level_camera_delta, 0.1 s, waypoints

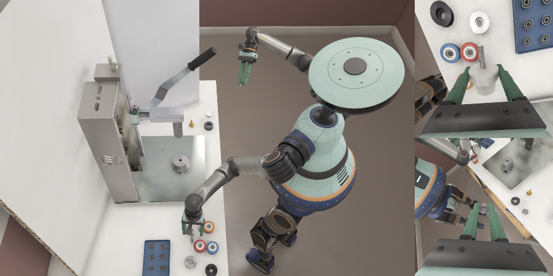R 190 1236 1212, -19 64 -74, -75 39 53, 20. L -34 1461 554, -2 99 -14, -100 -1 8, 60. Camera 2372, 2 81 58, 100 -2 0

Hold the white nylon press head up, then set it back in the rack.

R500500500500500500480 L493469501502498499490
